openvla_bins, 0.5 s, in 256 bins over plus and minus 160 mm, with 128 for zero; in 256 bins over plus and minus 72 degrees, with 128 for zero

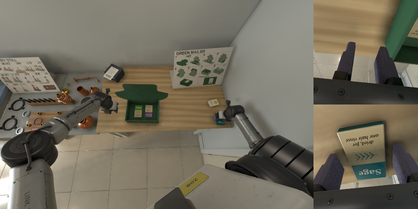R 482 104 874, 0 36 93, 100 8 -3, 80. L -292 35 775, 0 36 93, 100 3 -2, 34. Base. Head -31 69. Camera 1654, 0 -36 -93

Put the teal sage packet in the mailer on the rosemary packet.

128 130 132 128 128 128 202 128 128 128 128 128 128 91 128 128 128 128 128
